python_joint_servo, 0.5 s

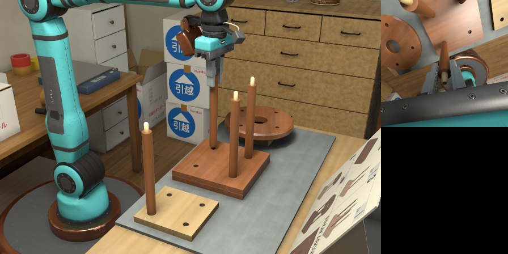R joints -12 -8 98 0 91 -168, 556 108 246, 0 0 -100, 1 -100 0, 21. Camera 1195 -793 659, -56 70 -45, 78 62 -1
arm.servo_j([-0.216, -0.148, 1.707, -0.002, 1.581, -2.933])
arm.gripper.move(0.021)

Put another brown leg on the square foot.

arm.servo_j([-0.216, -0.148, 1.716, -0.002, 1.575, -2.210])
arm.gripper.move(0.000)
